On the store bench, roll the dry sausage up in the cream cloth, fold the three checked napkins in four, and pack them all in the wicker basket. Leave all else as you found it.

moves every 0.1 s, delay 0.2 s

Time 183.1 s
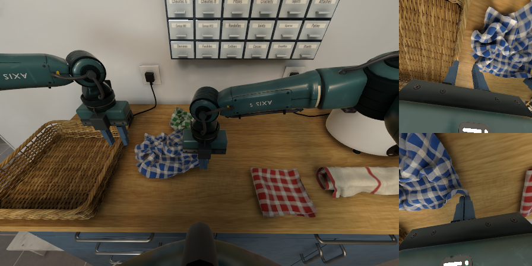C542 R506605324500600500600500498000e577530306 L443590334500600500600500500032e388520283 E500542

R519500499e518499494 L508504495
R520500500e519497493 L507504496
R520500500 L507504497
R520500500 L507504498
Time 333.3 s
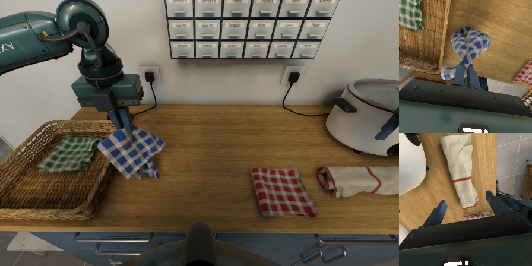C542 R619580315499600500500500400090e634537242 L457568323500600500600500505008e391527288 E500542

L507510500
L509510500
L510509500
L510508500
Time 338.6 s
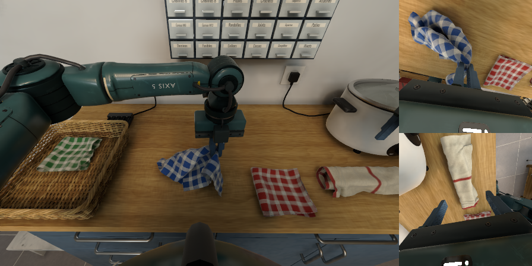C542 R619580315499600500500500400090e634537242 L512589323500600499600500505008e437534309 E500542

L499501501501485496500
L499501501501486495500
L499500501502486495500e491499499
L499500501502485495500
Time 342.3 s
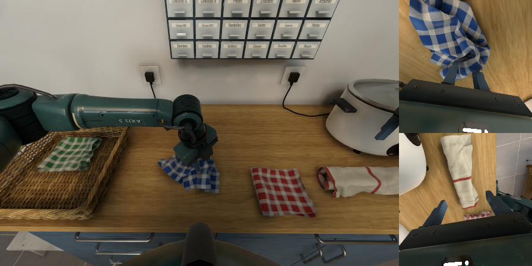C542 R619580315499600500500500400090e634537242 L504605328516598514573479565033e420544306 E500542

L499488499497503503500e504489502
L499485499497504504500
L498483499497505504500
L497484499497505504500
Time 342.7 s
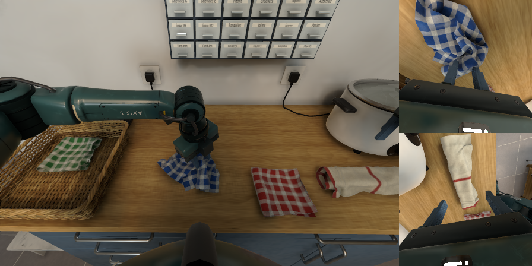C542 R620580315499600500500500400090e634537242 L503601327513599511576483563033e421541306 E500542

L496486498497505503500
L495490496497507503500
L493493494498510504500
L492496492498512505500
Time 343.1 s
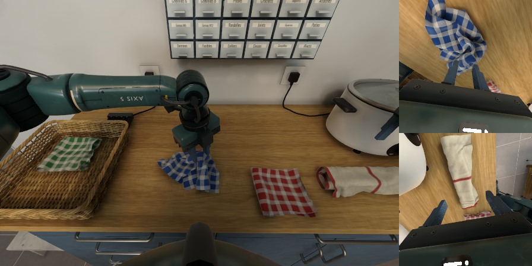C542 R619580315499600500500500400090e634537242 L502595326508600505581490557033e423537306 E500542

L491497491498513504500
L490498491498512504500
L491499493498511504500
L495500495498507503500
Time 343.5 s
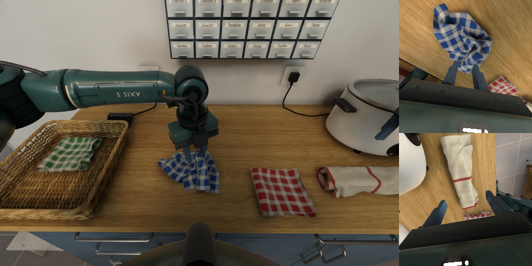C542 R619580315499600500500500400090e634537242 L497593322502600501592498540033e422535306 E500542

L498500498
hold
hold
L503503498500503500504
L507507496500506500508
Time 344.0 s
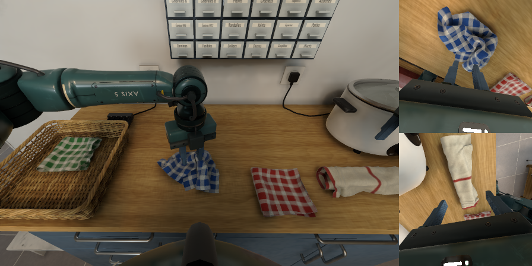C542 R619580315499600500500500400090e634537242 L496593321500600499594501534033e422534306 E500542

L508508495500507500500
L508508495500507500504
L508508495500508500500
L507508495500508500504
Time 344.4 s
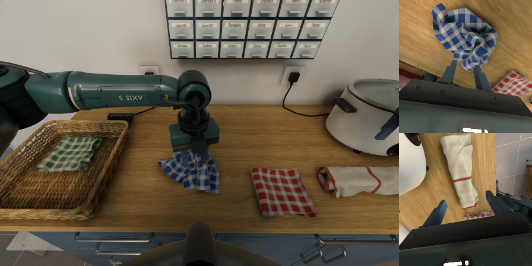C542 R619580315499600500500500400090e634537242 L498595320500600499596501527041e423536307 E500542

L507508495500507500500
L508508495500507500504
L508508495500507500500
L507509496500507500500
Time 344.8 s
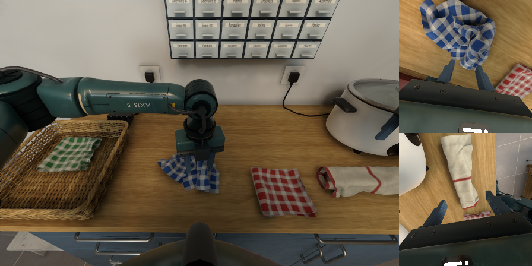C542 R620580315499600500500500400090e634537242 L502599317499600499599501515052e427538308 E500542

L504512497
L501515499
L500517500
L500517500
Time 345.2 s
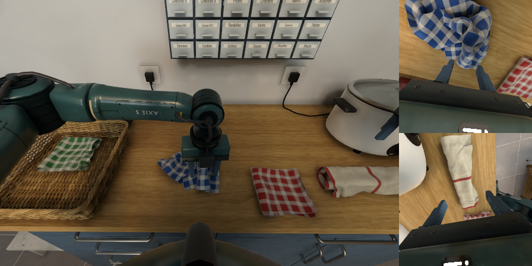C542 R619580315499600500500500400090e634537242 L504603316499600499600501507053e429540308 E500542

L500517500
L499516500
L500511499
L500506500
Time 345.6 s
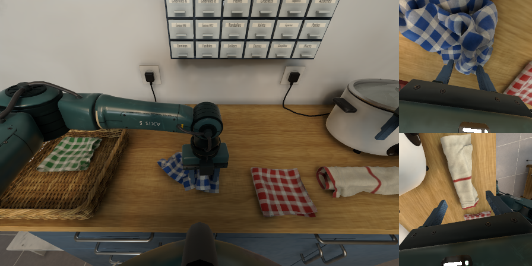C542 R619580315499600500500500400090e634537242 L504610316499600500600501507053e430544308 E500542

L500504500
L500504500
L500504500
L500503500
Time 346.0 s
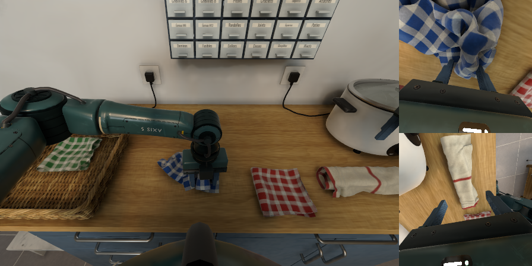C542 R619580315499600500500500400090e634537242 L504614316499600500600501507053e430546308 E500542

L500503500
hold
hold
L498503500500501500506
L497503499500501500512
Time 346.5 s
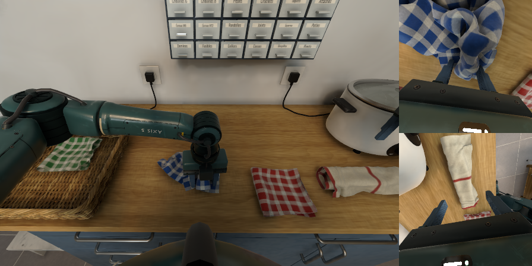C542 R620580315499600500500500400090e634537243 L504615316500600500600500507052e430546308 E500542

L497503499
L497503500499500501506
L496503499
L496503499500499501506
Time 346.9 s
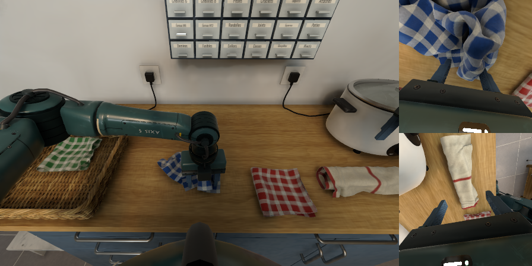C542 R619580315499600500500500400090e634537242 L503615316500600500600500506070e429546308 E500542

L496503499
L497503500500500500506
L496503500
L496503500499500501506
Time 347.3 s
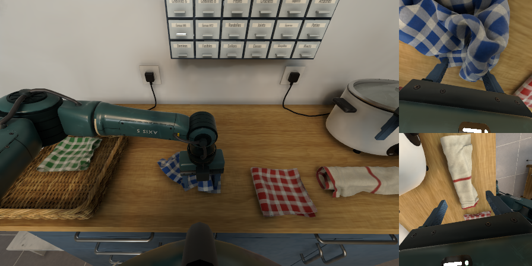C542 R619580315499600500500500400090e634537242 L502615315500600500600500507080e428546308 E500542

L496503500
L496503500500500500506
L495503499
L496502499500500501506
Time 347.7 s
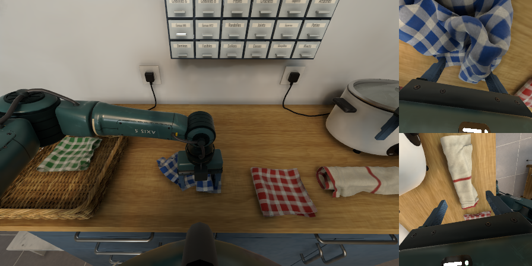C542 R619580315499600500500500400090e634537242 L501615315500600500600500507092e427546307 E500542

L496502499
L497503500499500500506
L496503500
L497501499
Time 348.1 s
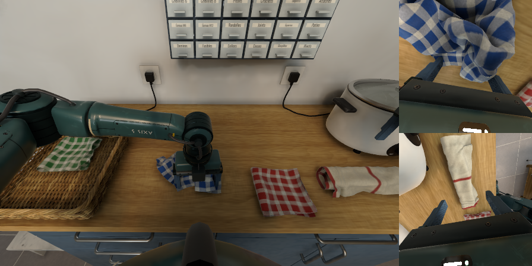C542 R619580315499600500500500400090e634537242 L500615315500600500600500507104e425546307 E500542

L497495499
L498488500
L500483500
L501482500
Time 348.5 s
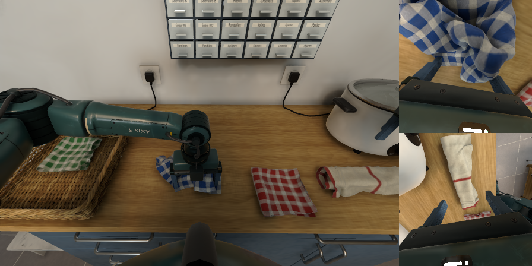C542 R620580315499600500500500400090e634537242 L499612315500600499600500507106e424545307 E500542

L500483500
L499484500500500500488
L496488500500499500500
L494493500500497500477
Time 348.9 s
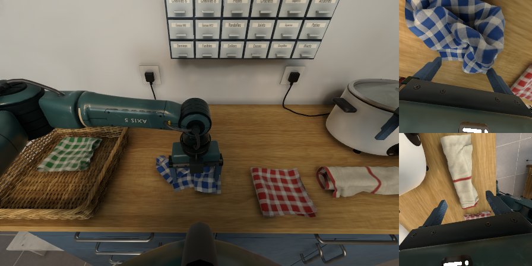C542 R619580315499600500500500400090e634537242 L499605315500600499600500507104e423541307 E500542

L492496500500496500500
L491497500500497500483
L491497500500497500500
L491496500500497500485
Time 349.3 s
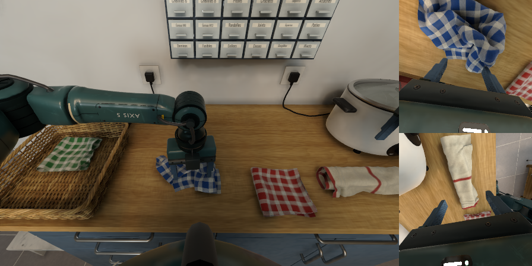C542 R619580315499600500500500400090e634537242 L496602315500600499599500511077e421540306 E500542

L491496500500497500500
L492496500500497500485
L492497500500497500500e492493497
L491497500500497500485e493495497
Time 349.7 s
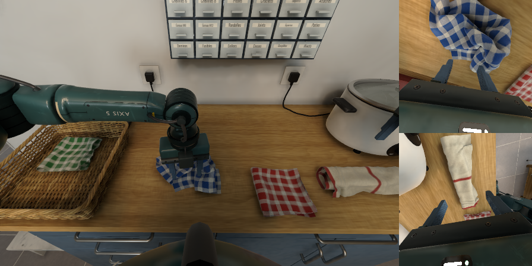C542 R619580315499600500500500400090e634537242 L492601315500600500599500515053e417539305 E500542

L491496499500497500500
L492496499500497500500
L495498500
hold
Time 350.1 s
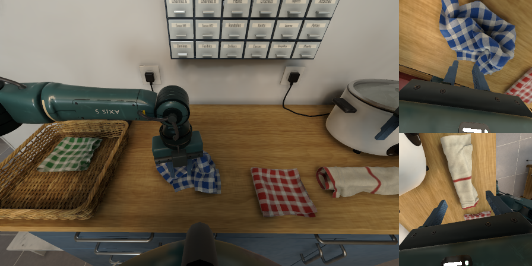C542 R620580315499600500500500400090e634537242 L488599315500600500598500520033e413537303 E500542

hold
L502508500500498500500
L503516500500497500500
L504519499500497500500
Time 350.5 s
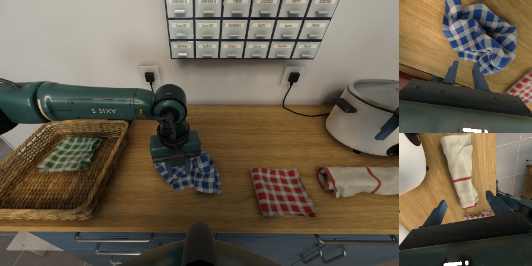C542 R619580315499600500500500400090e634537242 L487599315500600500598500521033e412537303 E500542

L504519499500496500500
L504518499500496500500
L504518500500497500500
L502513500500498500500
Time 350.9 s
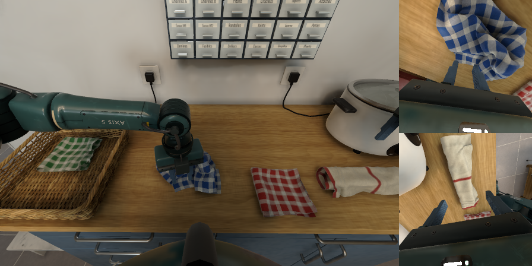C542 R620580315499600500500500400090e634537242 L489609315500600500596500527033e415542304 E500542

L500508500
L500506500
L500506500
L500506500
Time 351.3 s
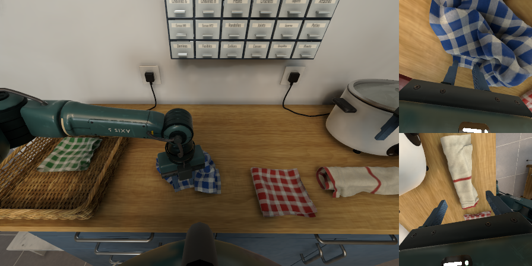C542 R620580315499600500500500400090e634537242 L490613315500600499596500529033e416545304 E500542

L500506500
hold
hold
hold
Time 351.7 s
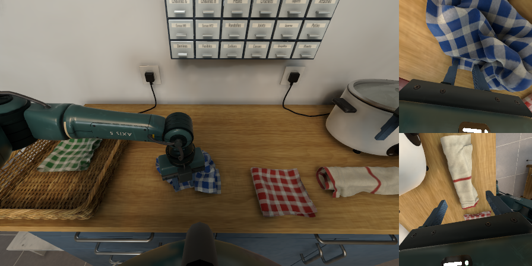C542 R620580315499600500500500400090e634537242 L490615315500600500596500529033e416546304 E500542

L500502499500500500495
hold
hold
L500502500
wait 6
